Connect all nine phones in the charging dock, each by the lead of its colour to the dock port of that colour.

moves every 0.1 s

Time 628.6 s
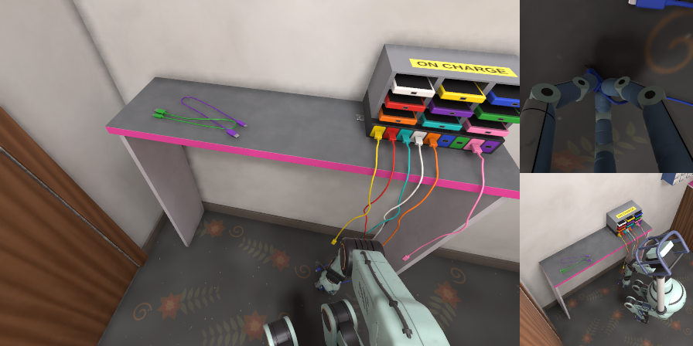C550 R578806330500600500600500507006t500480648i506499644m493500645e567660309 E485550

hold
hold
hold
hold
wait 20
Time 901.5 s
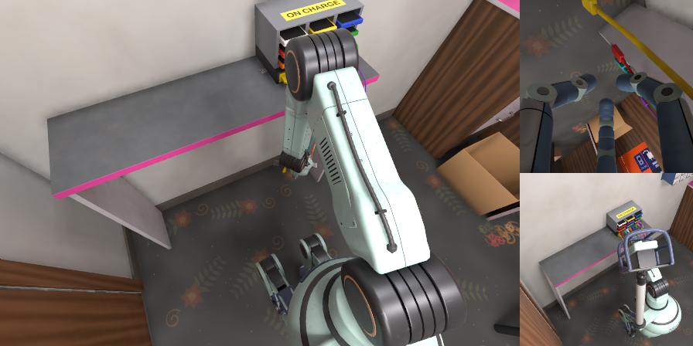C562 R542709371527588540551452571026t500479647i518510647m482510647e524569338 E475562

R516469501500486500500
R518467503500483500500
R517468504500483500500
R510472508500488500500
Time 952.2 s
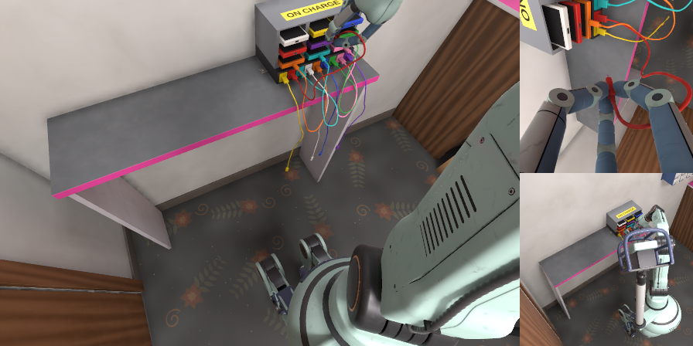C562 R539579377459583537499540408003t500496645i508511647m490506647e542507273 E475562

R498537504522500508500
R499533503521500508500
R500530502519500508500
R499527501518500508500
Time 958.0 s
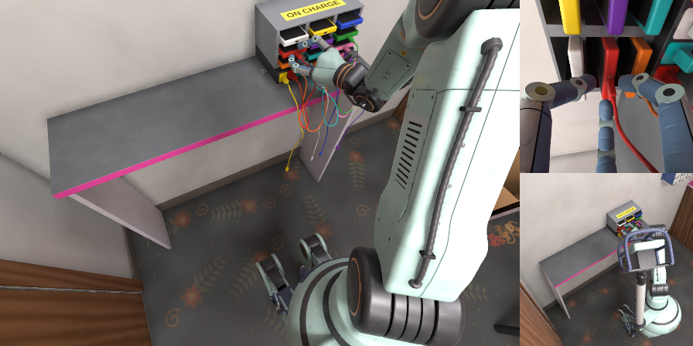C562 R526608405438517576474588459027t500479646i518512647m481511647e550526312 E475562

hold
hold
R505497489
R511494477
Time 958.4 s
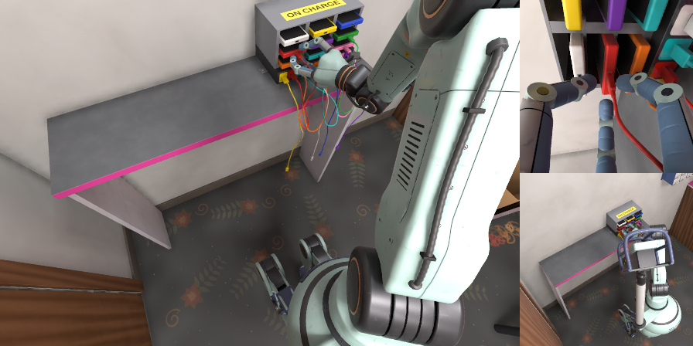C562 R528608401438517576474588459026t500479647i518511647m482510647e550525311 E475562

R518491467500500496500
R524491461499500491500i500499500
R535492459498500481500
R544496461497500473500
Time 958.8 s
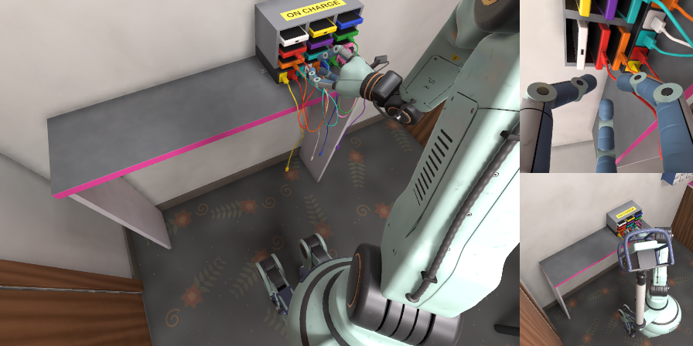C562 R541605385443530577492591458026t500479647i518510647m482510647e551516297 E475562

R548503467496498468500
R547511473495495465500
R543522482493492465500
R538531489491489466500
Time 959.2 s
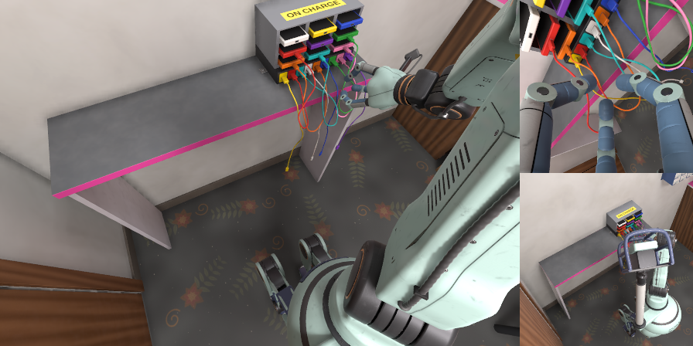C562 R560612374460560569539579453026t500479647i518510647m482510647e550510285 E475562

R532536495490485467500
R526537499490482469500
R521538501491480470500
R518539502492479471500
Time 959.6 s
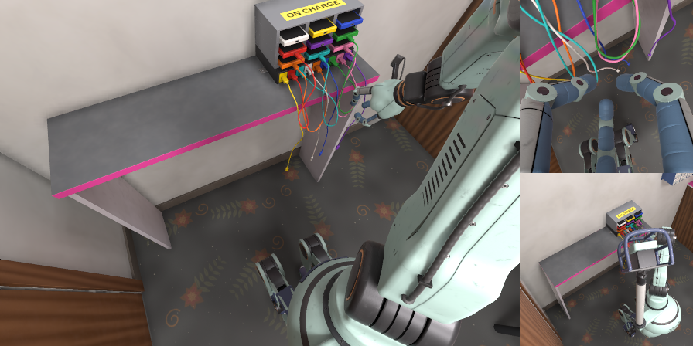C562 R572630373478583551581545462026t500479647i518510647m482510647e553513292 E475562

R515538503492478473500
R514539504492477473500
R513540505493476474500
R511539505494475476500
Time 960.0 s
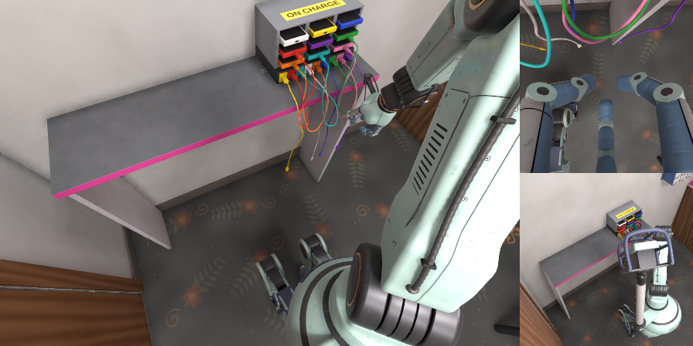C562 R578647375498593536600505493026t500479647i518510647m482510647e555520304 E475562

R510541505494474477500
R510542506494473477500
R508544507495472478500
R506546508496471480500
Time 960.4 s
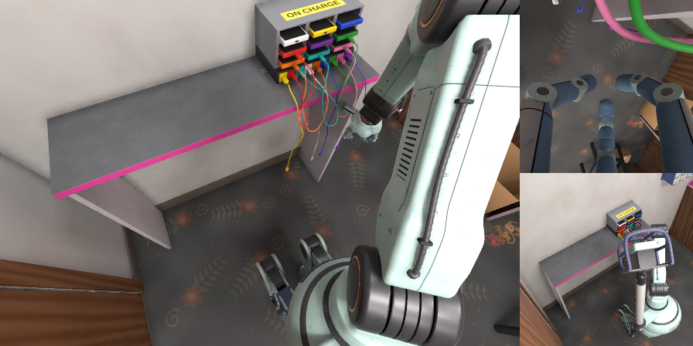C562 R583667378516594532590473534026t500479647i518510647m482510647e555531318 E475562

R502549510497470482500
R498551513498469483500
R494553516499469484500
R492554520501470487500
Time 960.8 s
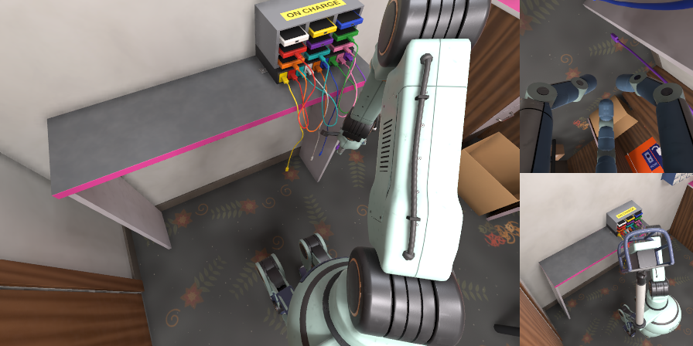C562 R582689385523589538556456570026t500479647i518510647m482510647e555549332 E475562

R496550522502476491500
R502542521502485494500
R506532518502493497500
R506522514501498499500
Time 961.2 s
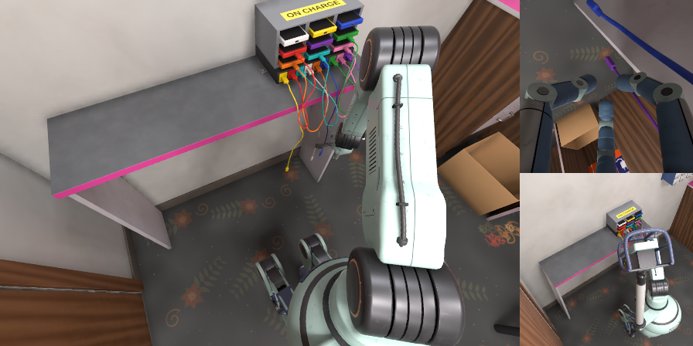C562 R582706394522587545537450578026t500479647i518510647m482510647e557568341 E475562

R504511507
hold
R501500500
hold
R501501501
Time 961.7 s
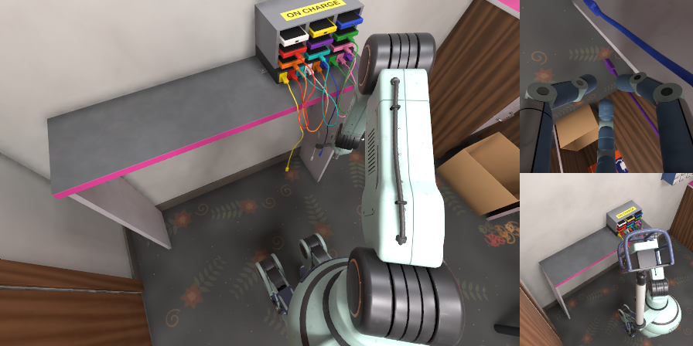C562 R583708395522587545537450578026t500479647i518510647m482510647e558572342 E475562

R503509503501498501500
R505518505502496501500
R506522506502496501500
R506521507502496501500
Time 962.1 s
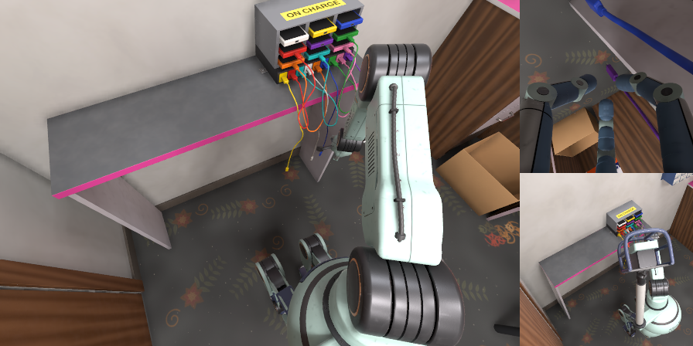C562 R585714397519586547534449579026t500479647i518510647m482510647e561578343 E475562

R506516511
R506512513
R505508512
R504505509
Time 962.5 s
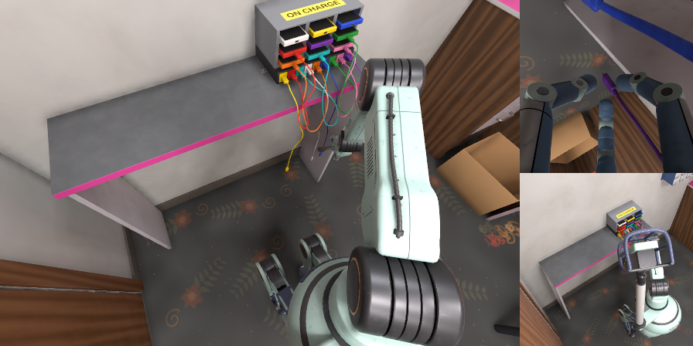C562 R587720402517586549533448579026t500479647i518510647m482510647e563586344 E475562

R502502505
hold
hold
R501501501
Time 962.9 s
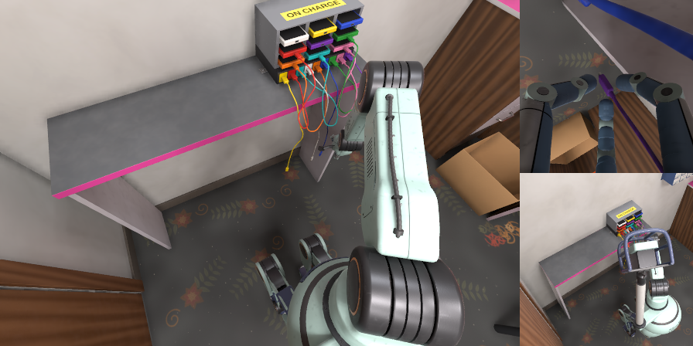C562 R588721403517586549533448579026t500479647i518510647m482510647e563587345 E475562

R502502503
R502501502
hold
hold
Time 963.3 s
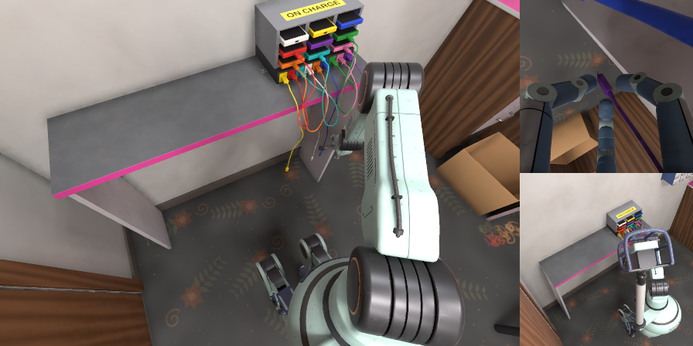C562 R589721404517586549533448579026t500479647i518510647m482510647e564587345 E475562

hold
Rt500520496i485492496m510495500
hold
Ri486492495
Rt500514495i485489493
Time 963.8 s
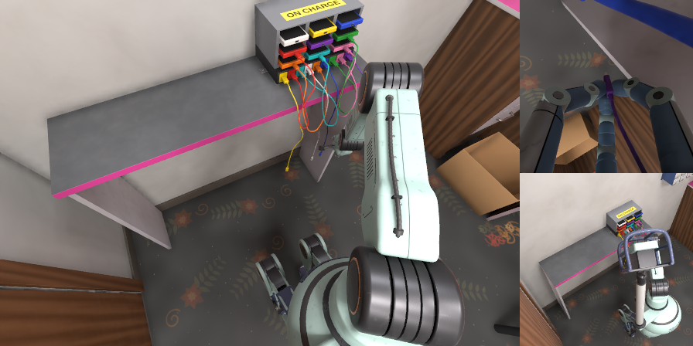C562 R589721404517586549533448579005t500493646i509509646m490506647e564587345 E475562

Rt500518491i486487492
Rt500519489m501499500
Ri488485491m502497499
Rt500516490i488483490m503496498
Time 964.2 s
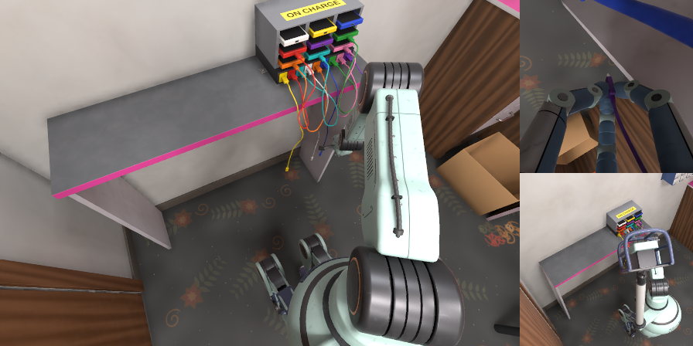C562 R589721404517586549533448579004t500496646i508511647m490507647e564587345 E475562

Rm504494497
hold
hold
R504495490
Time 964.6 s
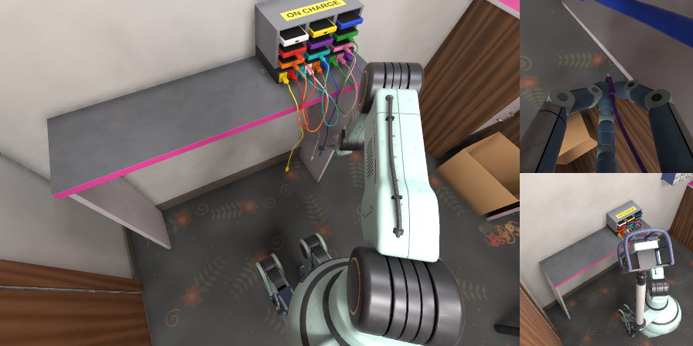C562 R589721404517586549533448579003t500496646i508511647m490506647e564587345 E475562

R509488480
R512476476496502500500
R512465475492504500500
R511452477490504499500
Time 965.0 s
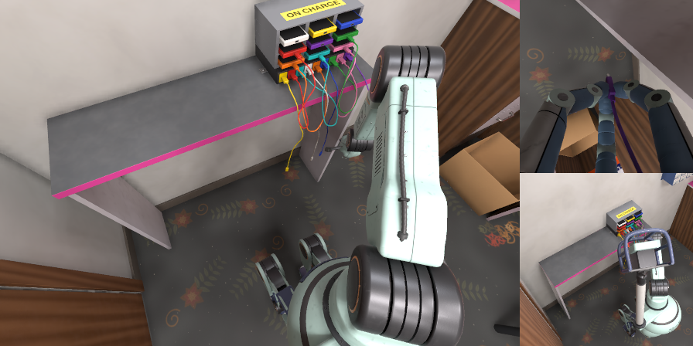C562 R593711394519588544535452581003t500496646i508511647m490505647e566575342 E475562

R510443481489504499500
R508436485488504501500
R506434488488503502500
R505434492489503503500
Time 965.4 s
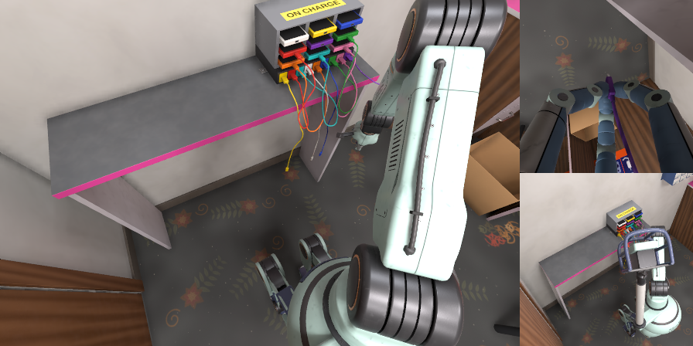C562 R597685386520594528539466586003t500496646i508511647m490505647e564550332 E475562

R505434495491502504500
R503433498492501505500
R501431500493501507500
R500432502494500508500
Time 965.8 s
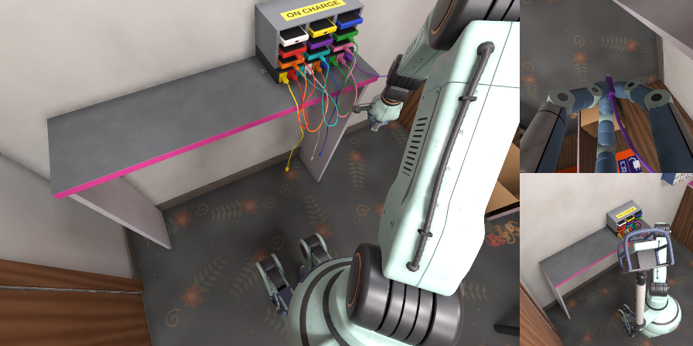C562 R598656384514598517543479588003t500496646i508511647m490505647e562533319 E475562

R500433504495499509500
R499433505497498509500
R498433505499497509500
R496433506500496508500
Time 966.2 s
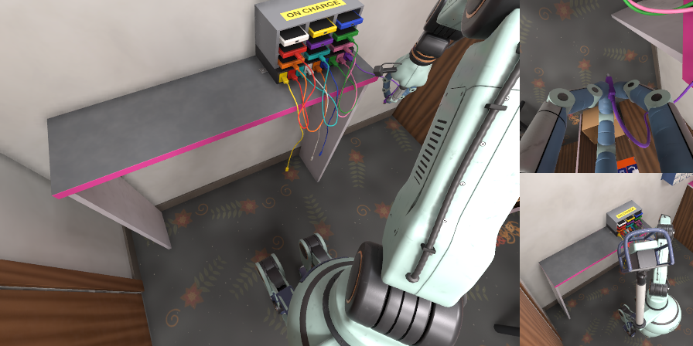C562 R597626385501599513542488590003t500496646i508511647m490505647e561525309 E475562

R496434507501496506500
R497437506502496504500
R498444504503499503500
R498455502502509504500
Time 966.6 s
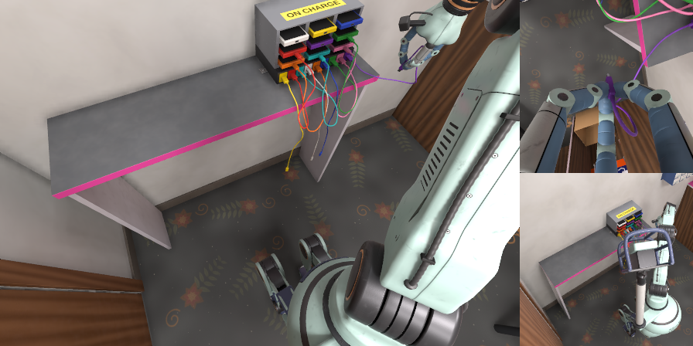C562 R595600387494599516539488591003t500496646i508511647m490505647e560520303 E475562

R498464502500520506500
R497475503499530508500
R496482503499538510500
R496486502498541512500
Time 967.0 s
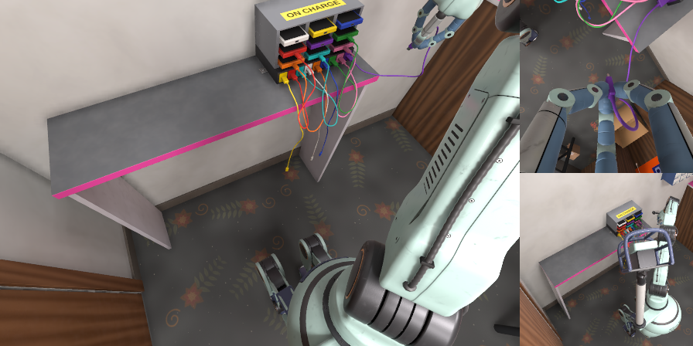C562 R594587388489598519574495567003t500496646i508511647m490505647e559518301 E475562

R496488502497542513500
R496489503497541513500
R495489502496541514500
R495489502495540515500
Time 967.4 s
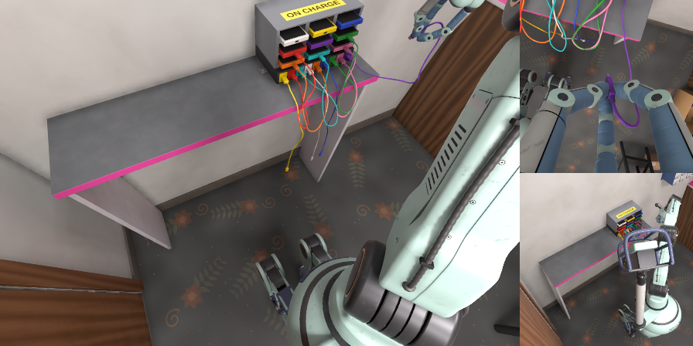C562 R592582389482596523598516510003t500496646i508511647m490505647e560518300 E475562

R495489502494540515500
R495489503493540515500
R494489503492540515500
R493490502492539516500
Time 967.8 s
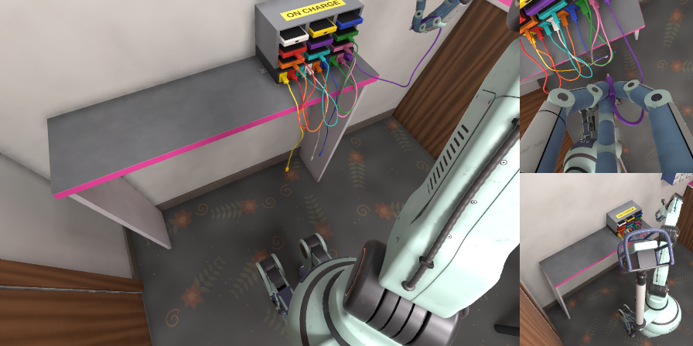C562 R589577390475593526580535451003t500496646i508511647m490505647e561518300 E475562

R493490502491539516500
R491490503490538517500
R489491504489537518500
R487493507489534517500
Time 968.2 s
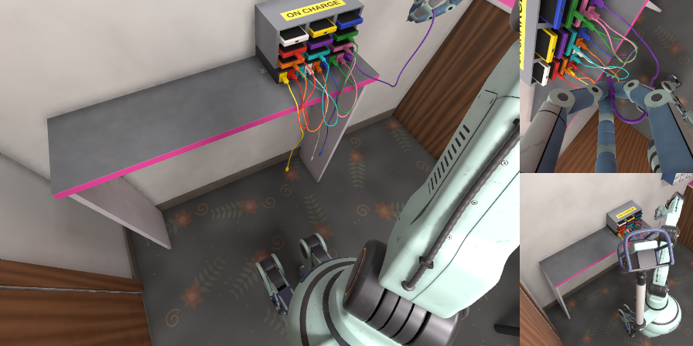C562 R585573392467590529530539413003t500496646i508511647m490505647e561518299 E475562

R485497510490529515500
R485512508499517511500
R485529503509506508500
R482536497517501508500
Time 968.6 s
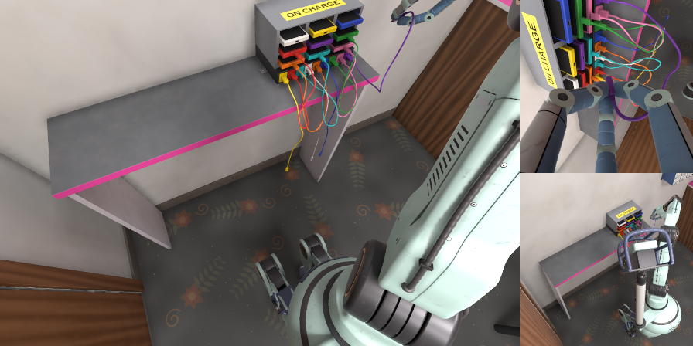C562 R578578395460584537498540408003t500496646i508511647m490505647e559517298 E475562

R478537495522500509500
R477534493523500509500
R477530492522500509500
R475527492522500510500
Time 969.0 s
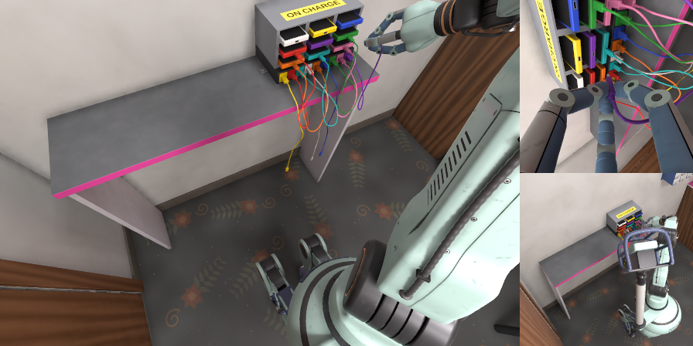C562 R568592393449560561490567426003t500496646i508511647m490505647e556513292 E475562

R474525495522500510500
R474522507522500511500
R475519521522500511500
R478516530518500509500
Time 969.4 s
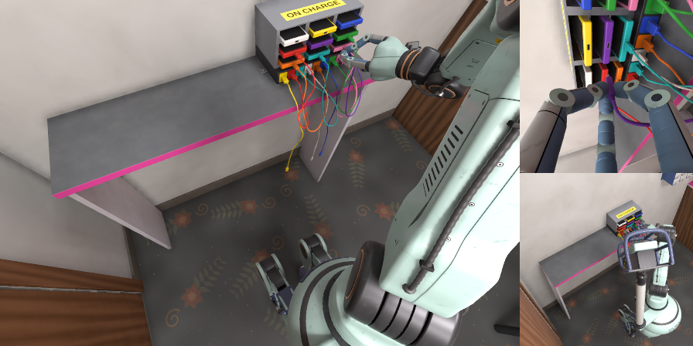C562 R556601397442529576478584451003t500496646i508511647m490505647e559519302 E475562

R483512532513500507500
R487508527507500504500
R490505521
R495502511
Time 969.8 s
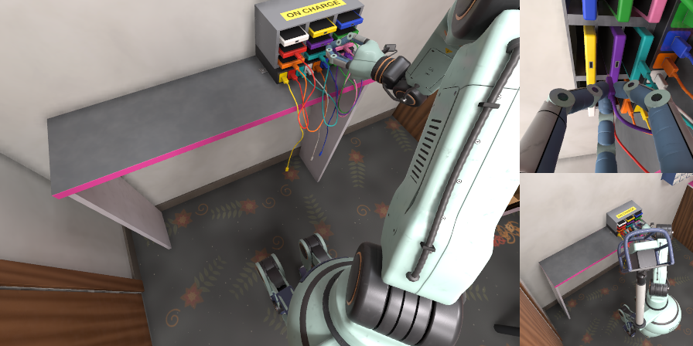C562 R550605408440516579472588461003t500496646i508511647m490505647e560527313 E475562

hold
R500499501
hold
R500500500
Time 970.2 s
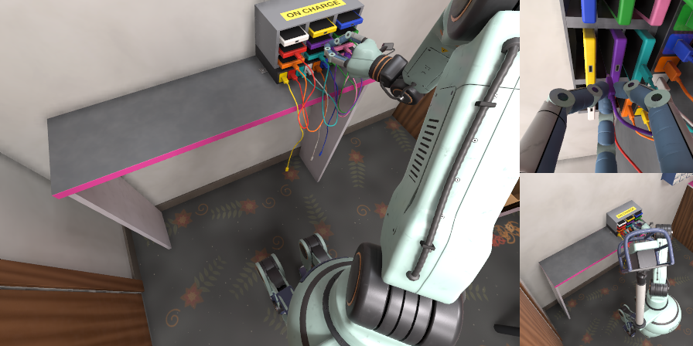C562 R549605409440516579472588461003t500496646i508511647m490505647e560528313 E475562

R503503502500502503500
R505506504500503505500
R503508504500502504500
R500507503
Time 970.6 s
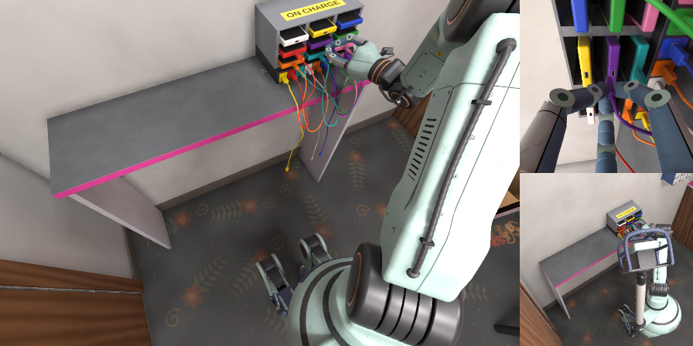C562 R551607411442513580467586462003t500496646i508511647m490505647e561530316 E475562

R498504503
R498502503
R498502503
R498501502
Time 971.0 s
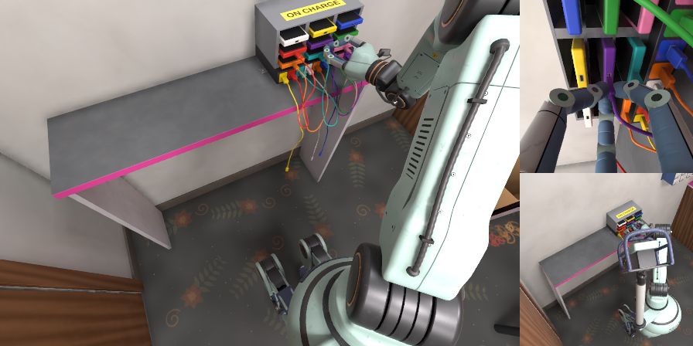C562 R550608412442512580466586462003t500496646i508511647m490505647e561531317 E475562

R497500502
R497500502
R497501501
R497501501
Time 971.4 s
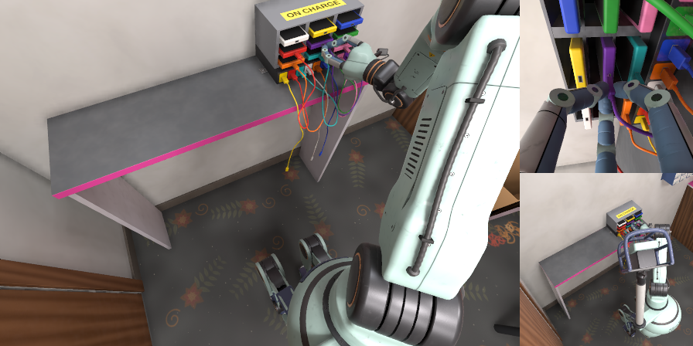C562 R549608413442512580466586462003t500496646i508511647m490505647e560531317 E475562

R497501501
R497500501
R498500502
R498500503
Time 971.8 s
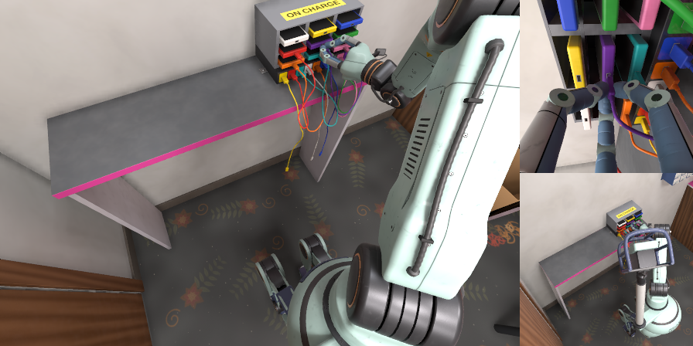C562 R548609413442513580466586462003t500496646i507511647m490505647e560531318 E475562

hold
hold
R499500502
R498499504
R497499506
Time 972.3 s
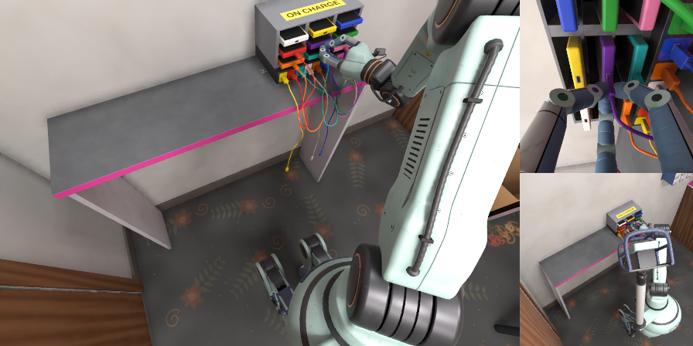C562 R547609414442513580466586462003t500496645i507511646m490505647e560531318 E475562

R496499507m502500499
R496499508m503499499
hold
Rt500512492i489480490m505496498
